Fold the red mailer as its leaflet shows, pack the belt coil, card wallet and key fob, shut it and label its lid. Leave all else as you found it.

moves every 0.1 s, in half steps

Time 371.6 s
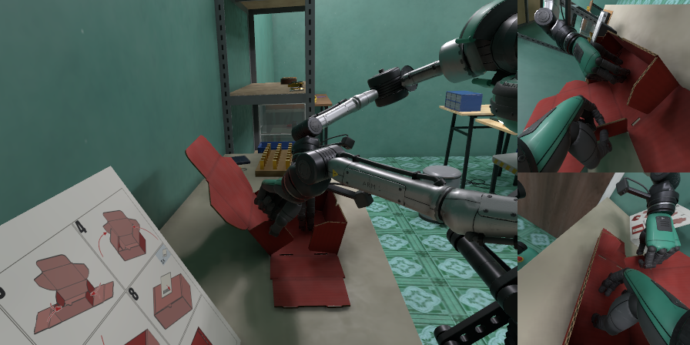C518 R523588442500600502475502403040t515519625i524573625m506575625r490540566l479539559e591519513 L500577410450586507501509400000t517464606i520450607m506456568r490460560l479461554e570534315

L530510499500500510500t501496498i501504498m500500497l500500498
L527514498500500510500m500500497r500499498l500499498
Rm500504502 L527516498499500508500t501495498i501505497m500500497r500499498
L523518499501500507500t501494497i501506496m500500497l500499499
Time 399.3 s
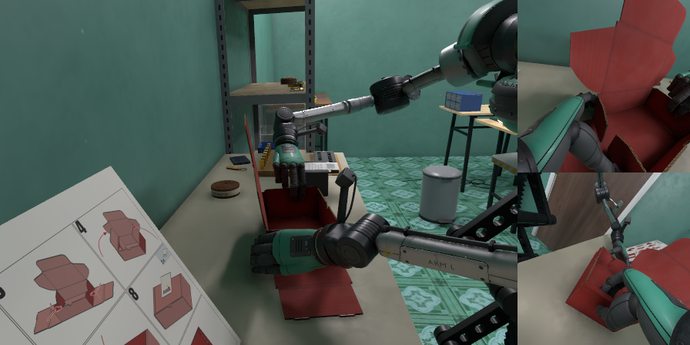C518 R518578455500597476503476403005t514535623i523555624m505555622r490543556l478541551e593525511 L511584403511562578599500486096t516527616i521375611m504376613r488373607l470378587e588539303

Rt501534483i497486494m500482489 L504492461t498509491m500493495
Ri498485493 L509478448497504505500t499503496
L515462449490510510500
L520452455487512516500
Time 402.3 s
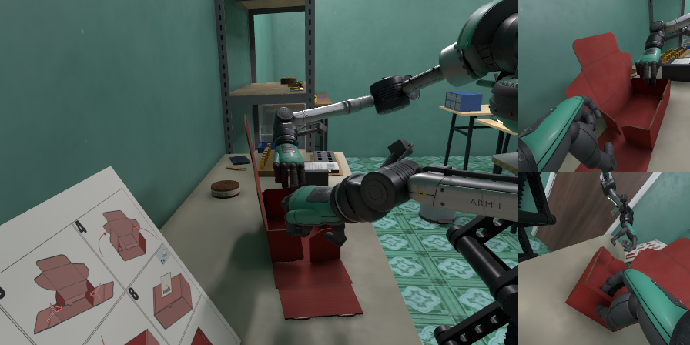C518 R518578455500597476503476403005t514535623i523555624m506555622r490543556l478541551e593525511 L518568390498589545579529446028t516484609i516426608m506456574r490459566l479461560e590522290

L505488509481518524500t500498499i500503498
L505488509481518524500t501489496i502511495m500500497r500500498l500499498
L505488509479518522500t500499499i500501500m500500501r500501500l500499500
L505490509479518522500t501499500m500500501r500500501l500500501
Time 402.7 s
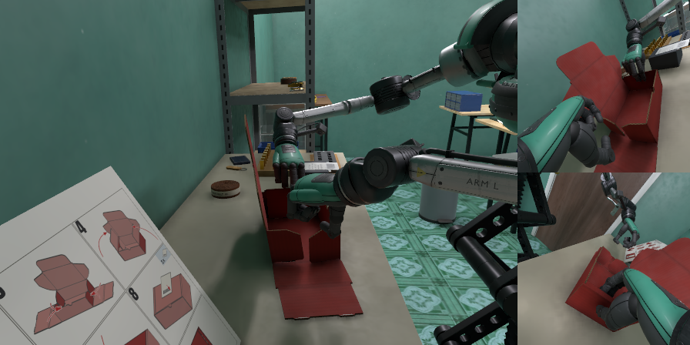C518 R518578455500597476503476403005t514535623i523555624m506555622r490543556l478541551e593525511 L518565392487594533565533432013t516474605i518436605m506456573r490460565l479461558e589521290

L503492510481520524500t500501500i499499501m500500501r500500501l500500501
Rt501533484i497486493m499481488 L502498512479520525500t501492498i502509497m500500497r500499498l500500498
L503502513478518523500t500499500i500501500m500500499r501500500l501500500
L503504516479518522500i499496501m500500501r500500501
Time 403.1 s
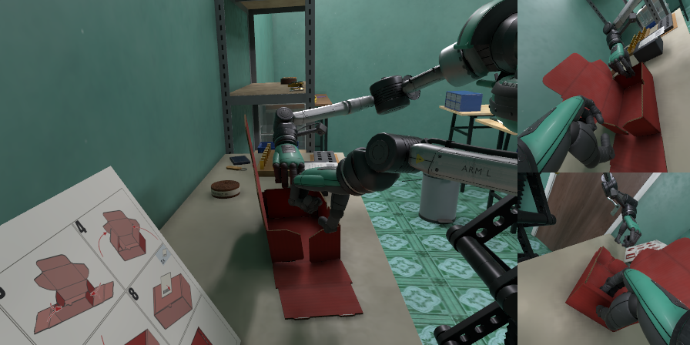C518 R518578455500597476503476403005t514535623i523555624m505555622r490543556l478541551e593525511 L519564394473594520549532419009t517472605i518438606m506457572r490459565l479461558e587522292

L503508516481518524500l500500501
L501510514481518524500
L501510514479518522500
L501508514479518522500
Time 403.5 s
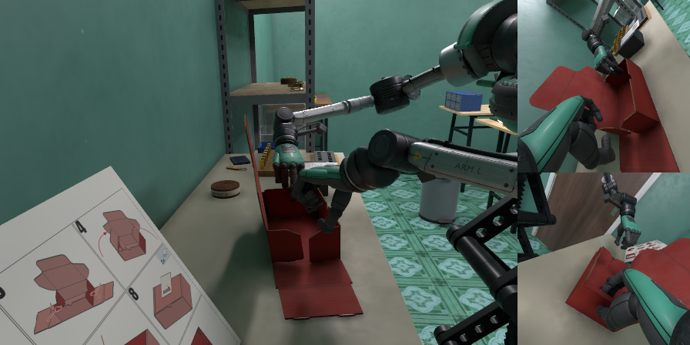C518 R518578455500597476503476403005t514535623i523555624m505555622r490543556l478541551e593525511 L519566397459590511532526409016t517475606i517432607m506457574r490460566l478461559e584524294

L501510514481518524500
L503510516481520524500
L500512516479518522500
L493522514481516521500
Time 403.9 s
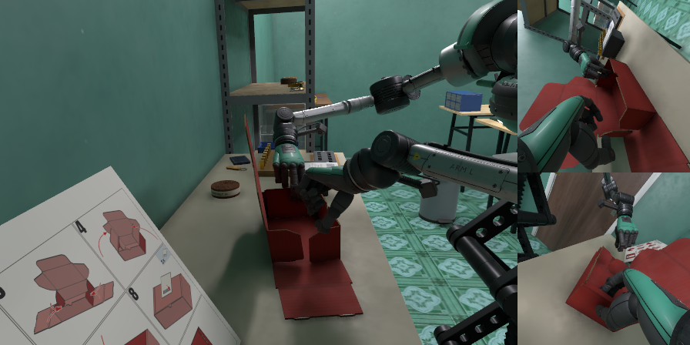C518 R518578455500597476503476403005t514535623i523555624m505555622r490543556l478541551e593525511 L519568399446584506517517403016t517475606i517431607m506457574r490460566l478461559e582526297

L485532510486514517500
L475542505492508509500
L468544503
L467542501
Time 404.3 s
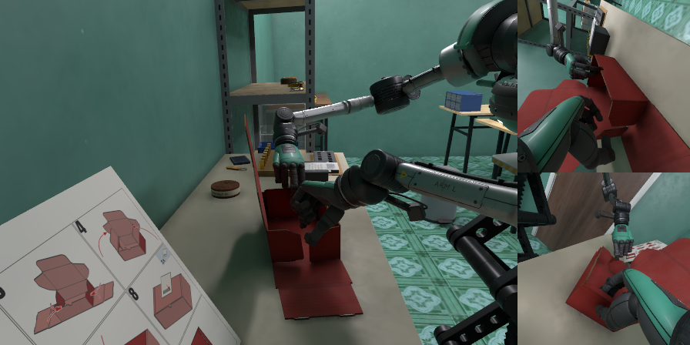C518 R518578455500597476503476403005t514535623i523555624m505555622r490543556l478541551e593525511 L514576401438578503508510401016t517475606i517431607m506457574r490460566l478461559e580529301

L470532501
L483516501
L494506499
hold
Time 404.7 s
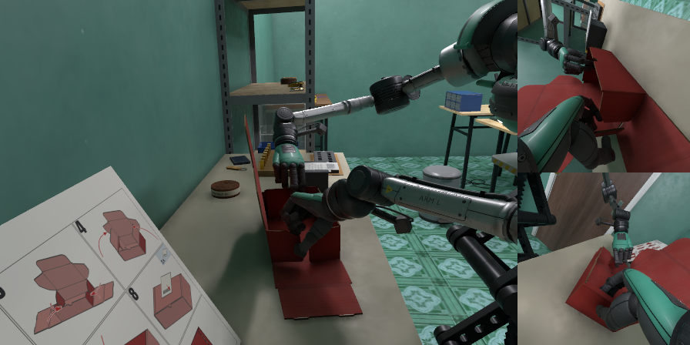C518 R518578455500597476503476403005t514535623i523555624m505555622r490543556l478541551e593525511 L510580401438578503508510401016t517475606i517431607m506457574r490460566l478461559e579531303

hold
Lt500498500i500502500
Lt501495500i501504500
hold
Li500504500
Lt500498500i500504500
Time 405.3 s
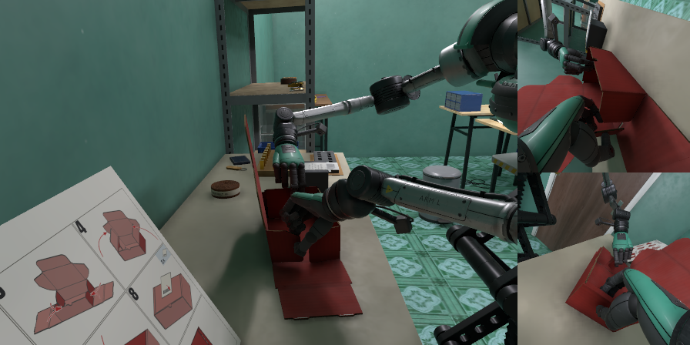C518 R518578455500597476503476403005t514535623i523555624m505555622r490543556l478541551e593525511 L510580401438578503508510401009t518470606i518435607m506457574r490460566l478461559e579531303

Li500504500
Lt500498500i501504500
Lt500502500i501504500
Li501504500
